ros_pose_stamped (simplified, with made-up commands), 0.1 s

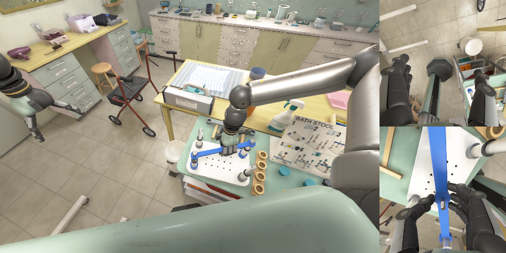R 397 -228 175, -6 -2 -100, -100 -7 6, 27, tips 0 -24 144, 23 16 147, 0 21 146, -23 16 146. L 517 429 365, -1 0 -100, 65 -76 -1, 126, tips 0 76 145, 23 -74 147, 0 -74 147, -23 -74 147. Base. Camera 128 -11 764, 59 -10 -80, -16 -99 0
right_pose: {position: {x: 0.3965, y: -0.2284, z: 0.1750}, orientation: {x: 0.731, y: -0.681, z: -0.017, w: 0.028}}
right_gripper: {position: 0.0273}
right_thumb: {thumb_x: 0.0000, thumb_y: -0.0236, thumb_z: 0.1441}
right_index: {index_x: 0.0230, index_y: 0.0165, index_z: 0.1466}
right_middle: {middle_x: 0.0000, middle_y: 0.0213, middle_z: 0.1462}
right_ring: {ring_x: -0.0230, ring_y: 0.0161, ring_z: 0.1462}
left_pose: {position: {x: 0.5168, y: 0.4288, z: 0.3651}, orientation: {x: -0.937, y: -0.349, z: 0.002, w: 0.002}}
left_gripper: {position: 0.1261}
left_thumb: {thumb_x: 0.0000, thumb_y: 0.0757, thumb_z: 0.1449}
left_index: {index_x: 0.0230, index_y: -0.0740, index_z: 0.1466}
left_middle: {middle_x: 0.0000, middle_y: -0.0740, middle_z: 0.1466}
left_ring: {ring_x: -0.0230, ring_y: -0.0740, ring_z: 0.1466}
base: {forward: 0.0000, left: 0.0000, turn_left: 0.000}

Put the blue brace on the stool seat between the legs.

right_pose: {position: {x: 0.3966, y: -0.2287, z: 0.1586}, orientation: {x: 0.731, y: -0.682, z: -0.017, w: 0.027}}
right_gripper: {position: 0.0127}
right_thumb: {thumb_x: 0.0000, thumb_y: 0.0044, thumb_z: 0.1320}
right_index: {index_x: 0.0230, index_y: -0.0019, index_z: 0.1395}
right_middle: {middle_x: 0.0000, middle_y: 0.0057, middle_z: 0.1412}
right_ring: {ring_x: -0.0230, ring_y: -0.0007, ring_z: 0.1394}
left_pose: {position: {x: 0.5165, y: 0.4288, z: 0.3652}, orientation: {x: -0.937, y: -0.349, z: 0.002, w: 0.002}}
base: {forward: -0.0001, left: 0.0000, turn_left: 0.000}
